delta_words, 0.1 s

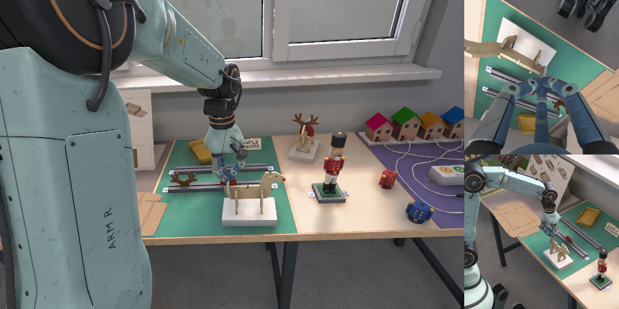R -34 396 529, 1 100 1, -100 1 4, 0, tips 0 -8 148, 7 4 148, -7 4 148. Base. Camera 537, -3 53 85, 100 5 0

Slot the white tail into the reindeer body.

R down 7t500505497i494496496m508495496 B500500500
